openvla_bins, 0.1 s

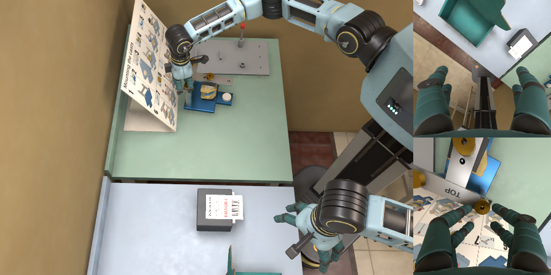R -84 -182 1222, -2 47 88, 27 85 -45, 32, tips 18 -24 131, 19 24 131, -19 23 131, -19 -23 131. L 212 212 746, -2 47 88, -63 -69 36, 112, tips 19 66 131, 19 -66 131, -19 -66 131, -19 66 131. Camera 1139, 2 -47 -88

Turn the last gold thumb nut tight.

131 129 127 131 108 91 72 128 128 128 128 128 128 128 128 128 128 128 128 128 128 128 128 128 128 255 128 128 128 128 128 128 128 128 128 128 128 128
